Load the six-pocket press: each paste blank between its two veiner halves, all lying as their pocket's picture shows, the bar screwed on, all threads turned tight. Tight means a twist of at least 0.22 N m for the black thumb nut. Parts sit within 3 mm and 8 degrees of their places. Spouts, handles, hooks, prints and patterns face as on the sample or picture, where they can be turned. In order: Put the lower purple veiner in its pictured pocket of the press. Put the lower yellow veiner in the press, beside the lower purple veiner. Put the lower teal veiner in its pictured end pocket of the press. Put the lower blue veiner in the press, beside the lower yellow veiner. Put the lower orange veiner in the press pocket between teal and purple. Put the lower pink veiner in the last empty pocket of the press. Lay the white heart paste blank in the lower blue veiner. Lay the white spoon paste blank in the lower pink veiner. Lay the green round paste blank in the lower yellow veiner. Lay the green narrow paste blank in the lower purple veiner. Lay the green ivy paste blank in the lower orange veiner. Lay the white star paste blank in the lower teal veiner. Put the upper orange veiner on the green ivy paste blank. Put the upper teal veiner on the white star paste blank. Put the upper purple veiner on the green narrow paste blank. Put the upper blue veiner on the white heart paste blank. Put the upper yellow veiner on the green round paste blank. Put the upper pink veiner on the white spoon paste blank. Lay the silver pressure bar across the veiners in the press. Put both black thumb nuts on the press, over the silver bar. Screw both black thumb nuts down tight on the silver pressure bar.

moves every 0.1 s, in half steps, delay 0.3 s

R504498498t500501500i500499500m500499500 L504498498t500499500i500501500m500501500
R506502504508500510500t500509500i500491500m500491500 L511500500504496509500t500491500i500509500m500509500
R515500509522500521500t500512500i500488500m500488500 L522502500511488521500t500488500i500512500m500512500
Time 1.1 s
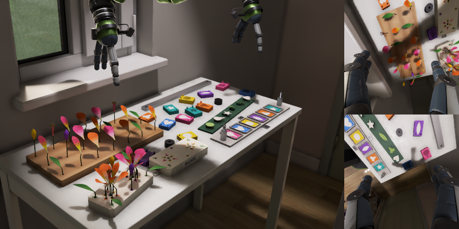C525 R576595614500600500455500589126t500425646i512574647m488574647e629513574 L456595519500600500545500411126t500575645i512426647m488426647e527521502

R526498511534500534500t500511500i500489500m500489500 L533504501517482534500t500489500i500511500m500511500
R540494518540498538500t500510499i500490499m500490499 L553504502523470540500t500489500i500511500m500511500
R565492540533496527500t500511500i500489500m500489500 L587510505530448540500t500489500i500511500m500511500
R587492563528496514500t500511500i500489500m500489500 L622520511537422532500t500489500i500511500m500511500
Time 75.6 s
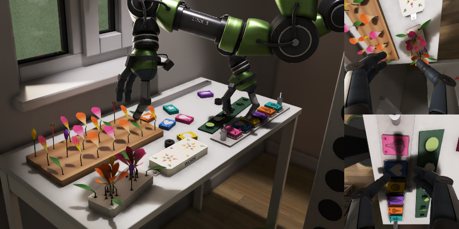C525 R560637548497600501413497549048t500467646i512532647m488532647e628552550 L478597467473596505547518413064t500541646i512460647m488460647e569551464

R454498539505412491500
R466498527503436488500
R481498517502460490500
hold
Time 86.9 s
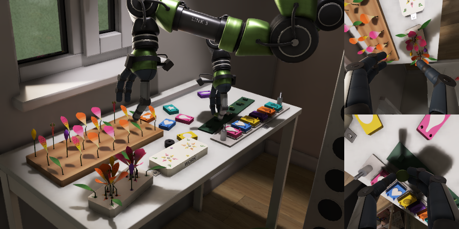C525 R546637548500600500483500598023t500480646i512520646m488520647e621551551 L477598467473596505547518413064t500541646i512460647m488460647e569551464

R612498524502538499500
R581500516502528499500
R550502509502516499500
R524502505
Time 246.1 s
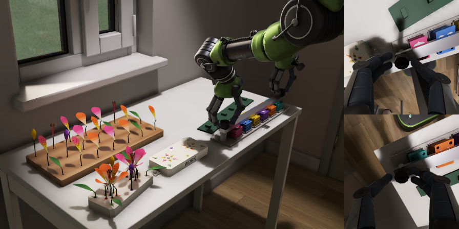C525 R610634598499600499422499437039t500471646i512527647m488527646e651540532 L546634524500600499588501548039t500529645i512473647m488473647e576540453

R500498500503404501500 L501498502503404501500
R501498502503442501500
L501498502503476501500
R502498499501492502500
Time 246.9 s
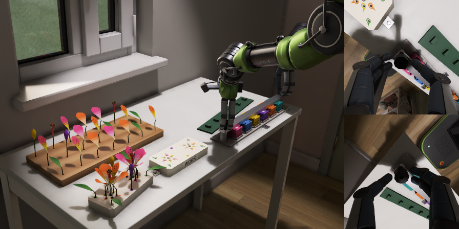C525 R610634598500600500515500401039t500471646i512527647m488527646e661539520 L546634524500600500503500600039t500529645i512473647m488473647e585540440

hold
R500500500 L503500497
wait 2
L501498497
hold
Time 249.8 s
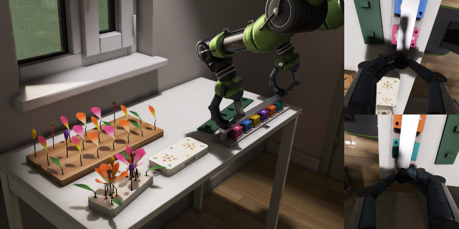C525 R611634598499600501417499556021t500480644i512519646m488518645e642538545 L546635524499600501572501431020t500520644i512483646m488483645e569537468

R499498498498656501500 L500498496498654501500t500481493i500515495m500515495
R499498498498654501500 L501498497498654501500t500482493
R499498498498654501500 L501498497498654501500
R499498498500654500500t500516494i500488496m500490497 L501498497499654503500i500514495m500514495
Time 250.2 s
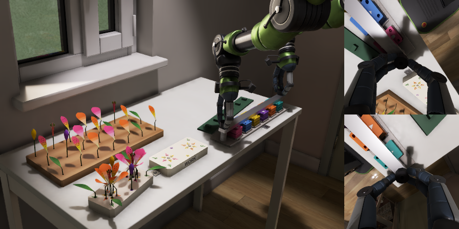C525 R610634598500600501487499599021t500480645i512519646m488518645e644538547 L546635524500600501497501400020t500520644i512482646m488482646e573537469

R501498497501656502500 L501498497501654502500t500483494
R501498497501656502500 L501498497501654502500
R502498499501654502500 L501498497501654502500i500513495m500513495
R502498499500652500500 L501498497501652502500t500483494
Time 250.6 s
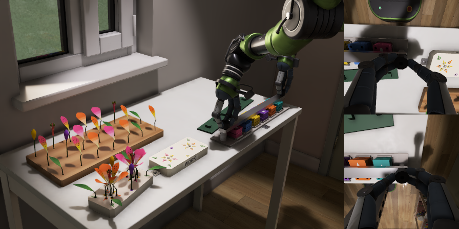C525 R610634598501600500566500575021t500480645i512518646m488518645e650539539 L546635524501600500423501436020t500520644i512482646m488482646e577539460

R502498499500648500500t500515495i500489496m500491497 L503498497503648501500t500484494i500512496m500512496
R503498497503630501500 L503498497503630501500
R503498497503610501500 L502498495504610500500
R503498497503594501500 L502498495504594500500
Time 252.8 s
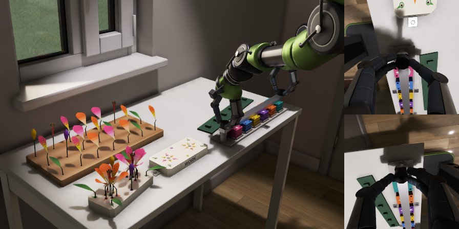C525 R611634598501600499578498437027t500476646i512520646m488520646e659539519 L547635524501600499432501573026t500524645i512481646m488481646e584540438

R498498501501348502500 L499498503501350502500t500501500m500497500
R500498500501346502500 L501498502499346503500t500499500
R500498500498346501500m500501500 L500496500498346501500
R502496499497344499500 L502496499498346501500
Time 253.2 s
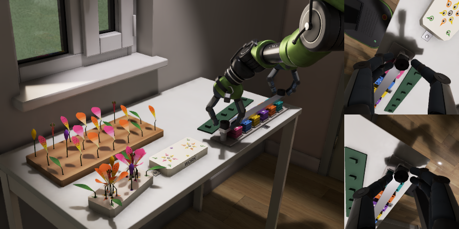C525 R610634597501600500600499500037t500472645i512526646m488526646e655540525 L546635523501600500401501515038t500529645i512475646m488474646e581540446

R502496499497344499500 L501496497497346499500
R503496497499344498500 L503498497497346499500
R503496497499346498500 L501498497499346498500
R501498497499346498500 L501498497499346498500
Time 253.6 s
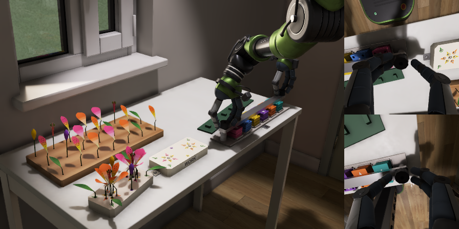C525 R610635598500600501566499575039t500471645i512527646m488527647e650540538 L546635524500600501423501437038t500529645i512473646m488473646e578539459

R501498497499346498500 L501498497499346498500
R500498496499344498500 L501498497499346498500
R501496497499344498500 L501498497499346498500
R501496497499344498500 L501498497499346498500
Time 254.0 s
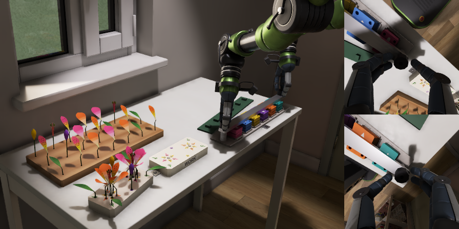C525 R611634598499600501487499599039t500471645i512527646m488527647e644538547 L546635524499600501496501400038t500529645i512473646m488473646e573537469

R501496497499346498500 L501498497499346498500
R501498497499346498500 L501498497501346497500
R501498497501346497500 L501498497501346497500
R502498499502344499500 L501498497502346499500
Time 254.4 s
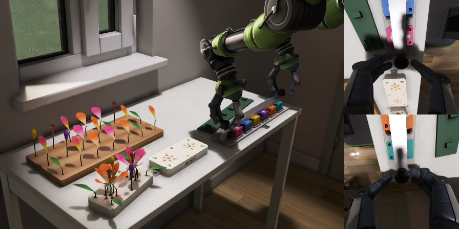C525 R610634598499600500417499556039t500471645i512527646m488527647e642538545 L546635524499600500572501431038t500529645i512473646m488473646e569537469

R502498499502344499500 L501498497502346499500
R504498498502344499500 L503498497502346499500
R501498497502346499500 L504498498502346499500
R501498497502350499500 L502498499502350499500
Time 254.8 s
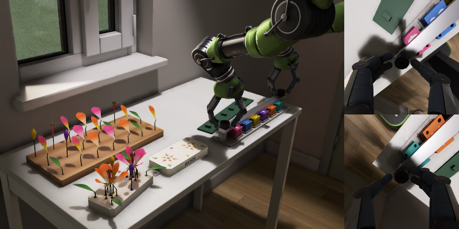C525 R610634598499600500403499474039t500471645i512527646m488527647e646539537 L546635524499600500600501508038t500529645i512473646m488473646e572539459

R502498499503362501500 L502498499502362499500
R502498499501372502500 L500498500503374501500
R500498500503404503500 L500498500503404501500
R501498502503440503500 L501498502503442501500
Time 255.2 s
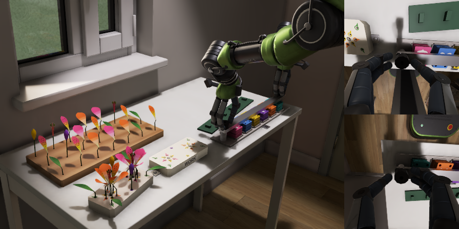C525 R610634598500600499456499410039t500471645i512527646m488527647e656540527 L546635524500600499560501580038t500529645i512473646m488473646e580540447

L503498501503474501500
hold
hold
hold
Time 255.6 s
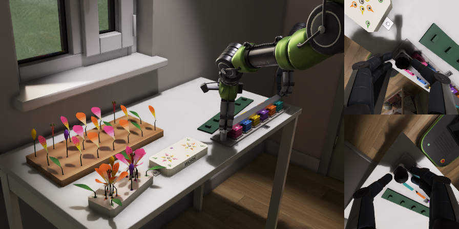C525 R610634598500600500513500401039t500471645i512527646m488527647e661539521 L546635524500600500506500600038t500529645i512473646m488473646e585540440

Rt500505500i500496500m500495500 Lt500496500i500504500m500504500
Rt500509500i500493500m500493500 Lt500492501i500507501m500508501
Rt500509498i500494499m500493499 Lt500492498i500505499m500506499
Rt500503500i500497500m500497500 Lt500498500i500502500m500502500
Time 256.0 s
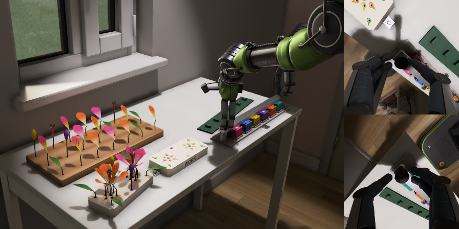C525 R610634598500600500517500401039t500471645i512527646m488527647e661539520 L546634524500600500502500600038t500528645i512473646m488473646e585540440

Rt500499500i500496500m500495500 Li500505500m500505500
Li500503501m500503501
Ri500496500 Li500504500m500504500
Rt500510497i500494498m500494498 Lt500492497i500505498m500505498
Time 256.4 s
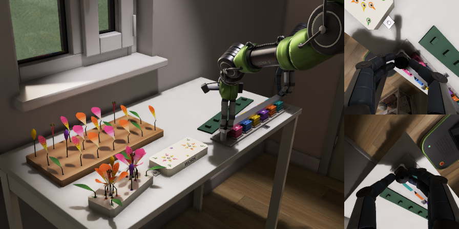C525 R610634598500600500517500401026t500478645i512521646m488521646e661539520 L546635524500600500502500600027t500523645i512479646m488479646e585540440

Rt500519493i500488496m500487495 Lt500480492i500513495m500513495
Rt500523490i500486494m500484493 Lt500470485i500521491m500521491
R501498497500506500500i500486494 L501498497500506500500t500471486i500521491m500521491
R501498497500532500500t500522491i500484494m500482493 L500498496500530500500i500522491m500522491
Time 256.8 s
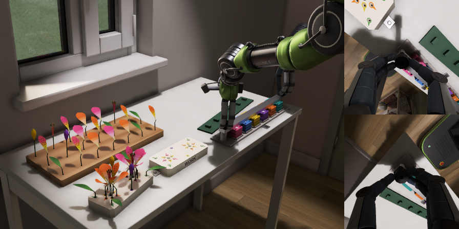C525 R610634598500600500517500401023t500478645i512518646m488518647e661539520 L546635524500600500502500600023t500523645i512482646m488482646e585540440

R500498496500564500500 L500498496500562500500t500472487
R501498497500602500500t500524490i500482493m500481492 L500498496500598500500
R503498497500630500500t500527488i500480492m500479491 L501498497500626500500i500521491m500521491
R501498497501646497500t500529486i500479491m500477490 L503498497502642499500
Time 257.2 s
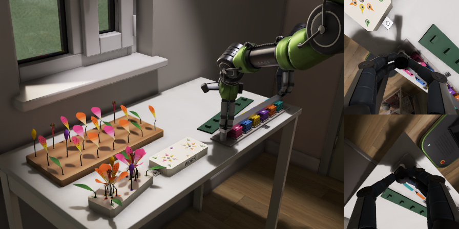C525 R610634598500600500509500400021t500480644i512517646m488518646e661539520 L546635524500600500510500600020t500520644i512483646m488483646e585540440

R501498497501654497500 L503498497501650497500
R501498497501656497500 L501498497501652497500
R501498497501656497500 L500498496499652498500
R501498497499656498500 L500498496499650498500
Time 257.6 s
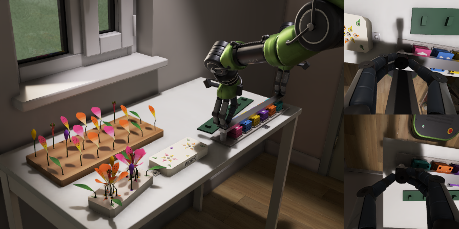C525 R610635598499600499445499417020t500480644i512517645m488517646e656540527 L546635524499600499569501573020t500520644i512483646m488483646e580540447

R501498497499656498500 L500498496499650498500
R501498497497656499500 L500498496497650499500
R501496497497656499500 L500498496497650499500
R501496497497656499500 L500498496497650499500
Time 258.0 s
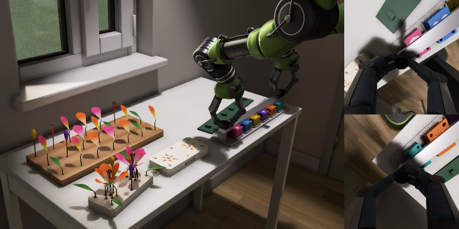C525 R610635598499600501401499487020t500480644i512517645m488517646e647539537 L546635524499600501600501498020t500520644i512483646m488483646e573539459

R501498497497656499500 L500498496497650499500
R501498497497656499500 L500498496498650501500
R501498497498656501500 L500498496498650501500
R501498497498656501500 L500498496498650501500
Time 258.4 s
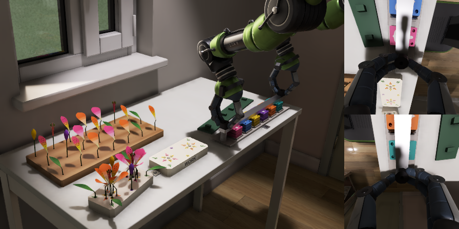C525 R610635598499600501424499566020t500480644i512517645m488517646e642538545 L546635524500600501566501425020t500520644i512483646m488483646e569537468

R501498497498656501500 L500498496498650501500
R501498497498658501500 L501498497498650501500
R501498497498658501500 L501498497499650503500
R501498497499658503500 L501498497501652502500
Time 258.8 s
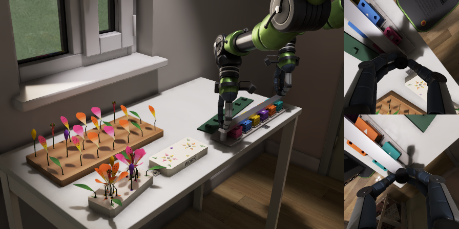C525 R610635598500600501499499600020t500480644i512517645m488517646e644538547 L546635524500600501490501400020t500520644i512483646m488483646e572537470

R501498497499656503500 L501498497501652502500
R501498497501656502500 L501498497501652502500
R501498497501656502500 L501498497501650502500
R501498497501656502500 L501498497501648502500
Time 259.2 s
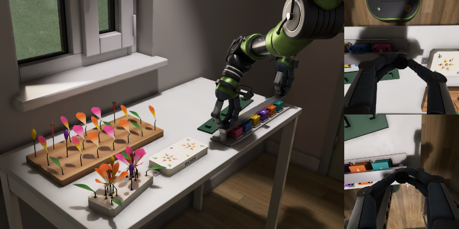C525 R610635598501600500574499567020t500480644i512517645m488517646e650540539 L546635524501600500420501439020t500520644i512483646m488483646e577539461

R503498497501650502500 L503498497501644502500
R503498497502632504500 L503498497503626501500
R503498497503610503500 L503498497503606501500
R503498497503596501500 L502498495504592500500
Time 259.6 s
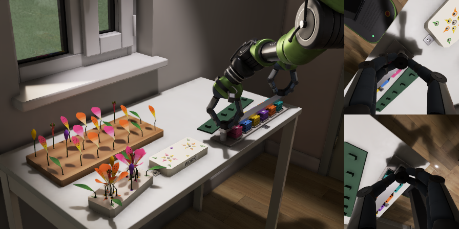C525 R610635598502600499599498489020t500480644i512517645m488517646e655540526 L546635524501600499401501517020t500520644i512483646m488483646e581540448

R501496497503578501500 L502498495504574500500
R501496497503552501500 L501498497504550500500
hold
hold
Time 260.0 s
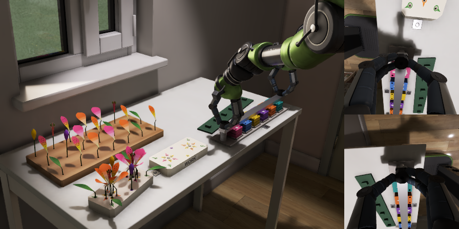C525 R610635598501600499574499433020t500480644i512517645m488517646e659539519 L546635524500600498429501570020t500520644i512483646m488483646e583540440

hold
hold
hold
Lt500473487i500522490m500522490
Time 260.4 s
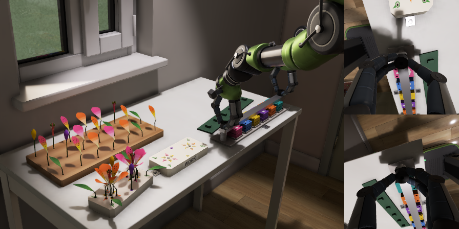C525 R610635598500600500562500422020t500480644i512517645m488517646e660539518 L546635524500600499441500581020t500520644i512483646m488483646e584540438

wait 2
Rt500518493i500487495m500486495 L500496496502498499500t500483494i500514495m500514495
R501496497500494500500t500503499i500498499m500497499 L500496496502492499500t500497499i500502499m500502499
R503498497500474500500t500499500i500501500m500501500 L502498495502470499500t500501500i500499500m500499500
R503498497500448500500t500498500i500502500m500502500 L502498495502444499500t500502500i500497500m500498500
R501498497500422500500t500497500i500503500m500504500 L501498497502416499500t500502500i500496500m500497500
R498498496501402502500t500495500i500507500m500508500 L499498498502396499500t500504500i500492500m500493500
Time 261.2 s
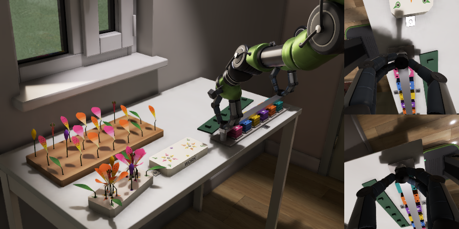C525 R610635598500600499563499423022t500479645i512518646m488518646e660539518 L546635524500600499440500580022t500521645i512482646m488482646e584540438

R497498499501386502500t500494500i500507500m500508500 L500498500502380499500t500505500m500493500
R497498499502370504500t500494500 L498498501501366502500t500506500
R499496503502358504500t500498500i500504500 L501498502501352502500t500502501i500497501
R498498501501350502500t500501501i500502501 L501498502499344503500
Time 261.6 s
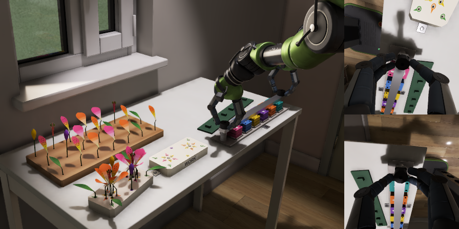C525 R611635597501600499589498454032t500474645i512522646m488523646e658539520 L546635523501600500411501546032t500526645i512477646m488477646e583540440

R500498500499346503500 L500498500498340501500m500499500
R500498500498346501500 L500498500498340501500t500499500
R501496497498362501500 L501496497497358499500
R501496497497406499500 L501496497497402499500
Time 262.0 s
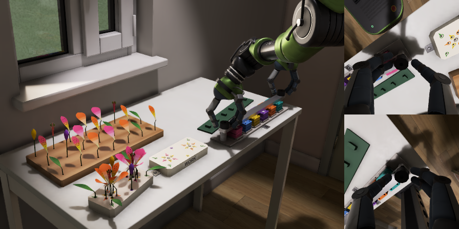C525 R610635598501600501596499529040t500471645i512527646m488527646e654540528 L546635524500600501405501469039t500529646i512473647m488474646e580540452

hold
hold
hold
R501498497500498500500
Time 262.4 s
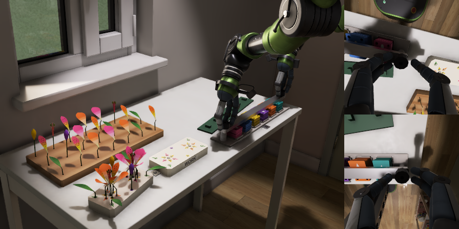C525 R610635598500600500555500583039t500472646i512527647m488527646e649539540 L546635524500600500448500414038t500529646i512473647m488473646e576538464

hold
hold
hold
hold
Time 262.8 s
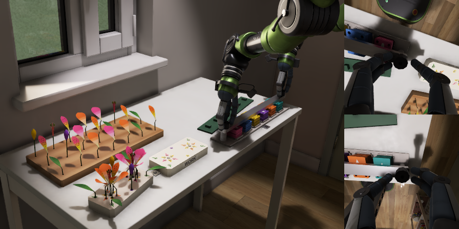C525 R610635598500600500552500586039t500472646i512527647m488527646e648539542 L546635523500600500452500412038t500529645i512473647m488473646e575538466

R501498497t500506500i500493500m500494500 Lt500493500i500507500m500506501
Ri500489500m500489500 Lt500496499i500502499m500501500
Rt500506500i500495500 Lt500489497i500509498m500508499
Rt500506500i500494500m500495500 Lt500495500i500505500m500505500
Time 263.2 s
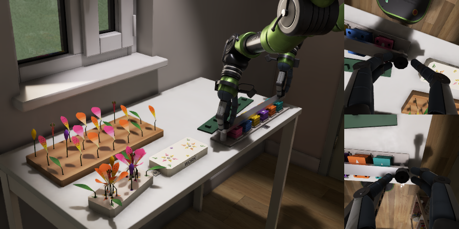C525 R610635598500600500552500586039t500472646i512527647m488527646e648539542 L546635524500600500452500412038t500528645i512473647m488473646e575538466

Rt500503499i500497499m500500499 Lt500497501
Rt500512495i500490496m500493497 Lt500502501i500499500m500500501
Rt500521490i500483493m500485494 Lt500489496i500508497m500509497
Rt500518492i500485494m500486495 Lt500478489i500517493m500518493
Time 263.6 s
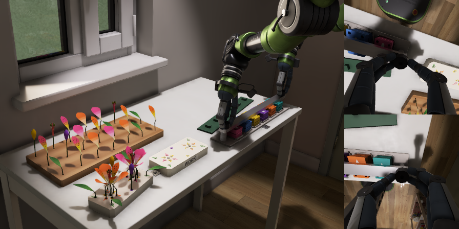C525 R610635598500600500552500586024t500478646i512520647m488519647e648539542 L546635524500600500452500412025t500521645i512480646m488478647e575538466

Rt500519492i500484494m500485495 Lt500471485i500522491m500523490
Ri500483494 Lt500473486
R502496499500512500500t500519492 L502498499500508500500i500522491m500523490
R502498499500538500500 L502498499500532500500m500523491
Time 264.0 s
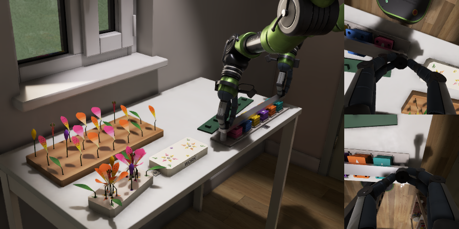C525 R610635598500600500551500586021t500481644i512519646m488518646e648539542 L546635523500600500452500412021t500519644i512481645m488480646e575538466

R502498499500568500500 L502498499500558500500
R500498500500592500500t500520491i500482493m500484494 L502498499501578502500
R499496498501592502500t500523489i500480492m500482493 L501498497501578502500
R501496497501566502500t500526487i500478491m500480492 L501498497501556502500
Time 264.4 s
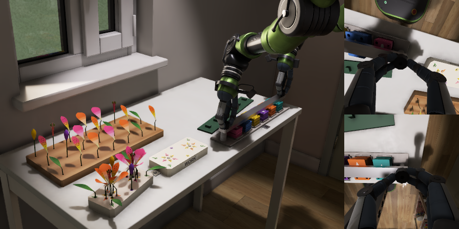C525 R610635598500600500560500580021t500481644i512519646m488518646e649539541 L546635523501600500445500416020t500518644i512482645m488481646e576538465

Rt500527486i500477490m500479491
hold
R502496499500504500500 L502498499500504500500
hold
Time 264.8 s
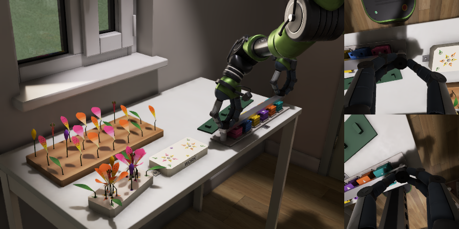C525 R610635598500600500588500547020t500481644i512519646m488517646e652540534 L546635524500600500418500442020t500518644i512482645m488481646e578539459

hold
hold
R502496499501524502500 L502498499500524500500
R502496499501548502500 L502498499501548502500
R502496499500574500500 L502498499501574502500
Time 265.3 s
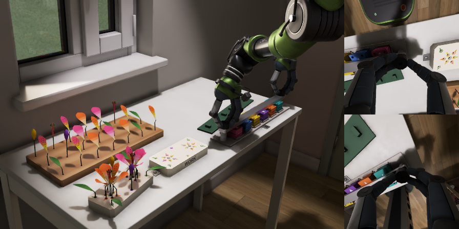C525 R610635598500600500590500544020t500481644i512518646m488517646e652540533 L546635524500600500417500445020t500518644i512482645m488481646e578539459

R502496499500584500500 L502498499501584502500
R502496499500566500500 L504496498501566502500
R502496499501540502500
hold
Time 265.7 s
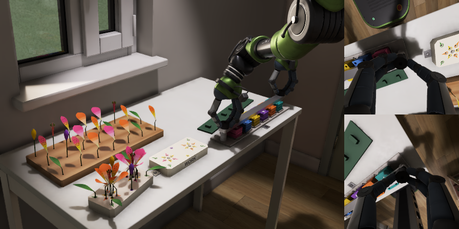C525 R610635598500600500597500525020t500481644i512518646m488517646e653540530 L546635524500600500407500462020t500518644i512482645m488481646e579540455

L503498497500506500500
hold
hold
hold
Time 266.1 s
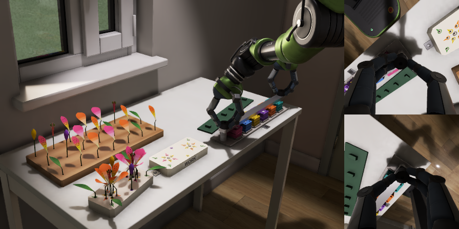C525 R610635598500600500600500497020t500481644i512518646m488517646e655540525 L546635524500600500401500489020t500519644i512482645m488481646e580540450

R502496499500520500500 L504498498500522500500
R502496499500542500500 L504498498500550500500
R504496498500574500500 L504498498500590500500
R504496498502596499500 L504498498500620500500
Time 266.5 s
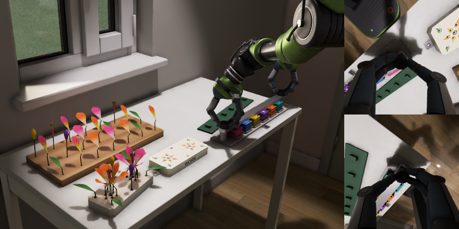C525 R610635598500600500600500497020t500481644i512518646m488517646e655540525 L546635524500600500400500491020t500519644i512482645m488481646e580540450

R504496498502600499500 L503498497501624502500
R503496497503592501500 L505498496503614501500
R503496497501582502500 L505498496503600501500
R502496499502566504500 L503496497503582501500
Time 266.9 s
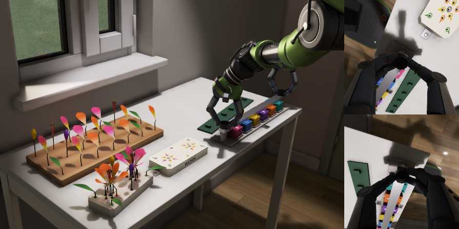C525 R610635598501600499592499460021t500480644i512518646m488517646e657540522 L546635524501600499407502537020t500519644i512482645m488481646e581540445

R503496503503544501500 L504496500503554503500i500517493m500521491
hold
hold
hold
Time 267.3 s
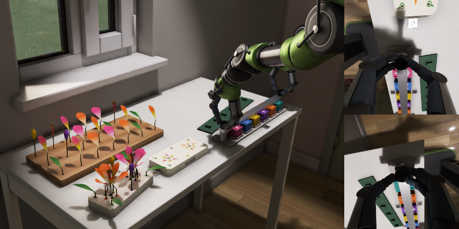C525 R610635598500600499568499426020t500480644i512518646m488515645e659539518 L546635524501600499438501578020t500520644i512485645m488482646e584540439

R504498498 L503498497
hold
hold
Rt500523490i500481492m500484494 Lt500477489i500515494m500517493
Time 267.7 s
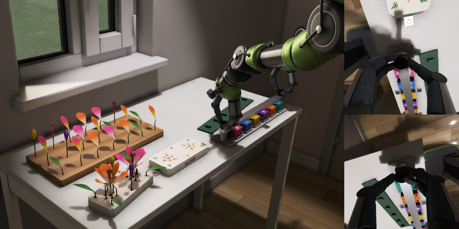C525 R610635598500600500563500422020t500480644i512518646m488516645e660539518 L546635524500600500444500583020t500520644i512483645m488482646e584540438

R504496498t500509497i500493498m500494498 Lt500491497i500506498m500507498
Rt500499500i500501500m500501500 L503496497t500501500i500499500m500499500
R504496498t500498500i500502500m500502500 Lt500502500i500498500m500498500
Rt500497500i500503500m500503500 Lt500503500i500497500m500497500
Rt500497500i500504500m500504500 Lt500503500i500496500m500496500
Rt500488500i500513500m500514500 Lt500512500i500486500m500487500
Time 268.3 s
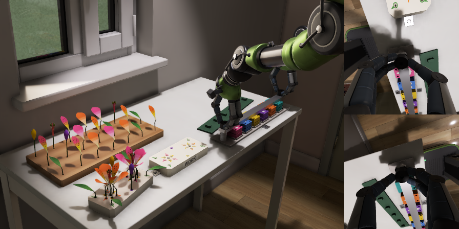C525 R610635598500600500563500422023t500478645i512519646m488518646e660539518 L546635524500600500444500583023t500522644i512482645m488481646e584540438

Rt500486501i500514500m500516501 Lt500515501i500485501m500486501
Rt500490501m500512501 Lt500510501
Ri500506500 Lm500494500
Rm500502500
